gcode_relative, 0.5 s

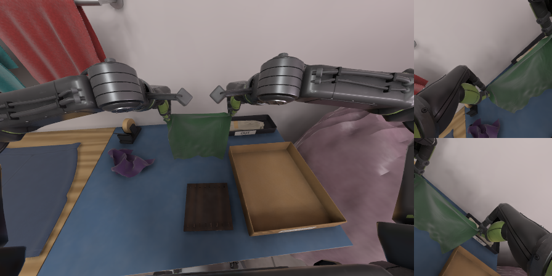R 477 -102 1076, 26 1 -97, 95 19 26, 0, tips 12 41 125, 17 50 125, 6 45 63, -10 43 56, -22 42 51. L 469 104 1073, 25 2 -97, -96 12 -24, 0, tips 18 -39 125, 17 -51 126, 6 -45 63, -10 -43 56, -22 -42 51. Base. Head -3 46. Camera 103 -4 1343, 69 -4 -72, -5 -100 0

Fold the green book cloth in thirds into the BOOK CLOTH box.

T1 G91 G1 X0.1 Y1.0 Z0.1
T2 G91 G1 X-0.6 Y1.4 Z-0.1
